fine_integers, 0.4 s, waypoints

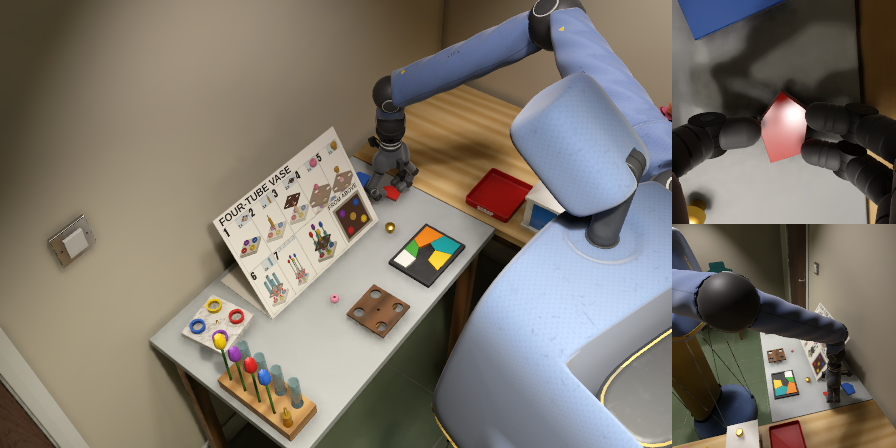R 855 -236 15, 0 -1 -100, 5 -100 1, 30, tips 0 -28 159, 15 25 160, -15 24 160. Base. Camera -281 578 1460, 58 -32 -75, -53 -84 -5
85520,-23593,1484,31349,812,-51,3032,0,-2844,15899,1517,2452,16007,-1517,2424,16032,0,0,0

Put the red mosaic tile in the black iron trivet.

83820,-24452,4578,31387,-113,1158,1572,0,-1934,15495,1517,1708,15720,-1517,1684,15740,2,0,-2
